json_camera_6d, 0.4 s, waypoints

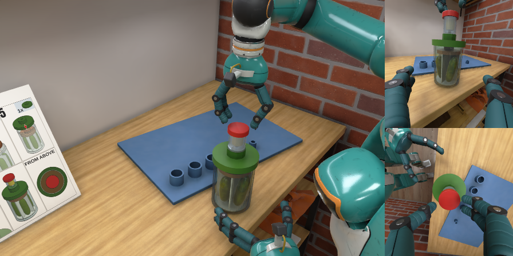R 104 -21 734, -2 85 53, -88 -27 40, 47, tips 0 -32 146, 12 32 147, -12 32 147. L 129 179 720, -22 -49 84, 98 -11 19, 126, tips 0 75 145, 12 -74 147, -12 -74 146. Base. Camera 609, 2 -85 -53
{"right": {"position": [0.104, -0.021, 0.734], "rotation": [-0.481, 0.455, -0.750, -0.877, -0.266, 0.401], "gripper": 0.047, "thumb": [0.000, -0.032, 0.146], "index": [0.012, 0.032, 0.147], "middle": [-0.012, 0.032, 0.147]}, "left": {"position": [0.129, 0.179, 0.720], "rotation": [0.003, -0.865, -0.502, 0.976, -0.108, 0.191], "gripper": 0.126, "thumb": [0.000, 0.075, 0.145], "index": [0.012, -0.074, 0.147], "middle": [-0.012, -0.074, 0.146]}, "base": [0.000, 0.000, 0.000]}

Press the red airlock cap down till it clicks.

{"right": {"position": [0.150, -0.075, 0.775], "rotation": [-0.485, 0.455, -0.747, -0.875, -0.265, 0.406], "gripper": 0.070, "thumb": [0.000, -0.044, 0.146], "index": [0.012, 0.043, 0.147], "middle": [-0.012, 0.043, 0.147]}, "left": {"position": [0.129, 0.179, 0.720], "rotation": [0.004, -0.863, -0.506, 0.975, -0.108, 0.192], "gripper": 0.126, "thumb": [0.000, 0.075, 0.145], "index": [0.012, -0.074, 0.147], "middle": [-0.012, -0.073, 0.146]}, "base": [0.000, 0.000, 0.001]}
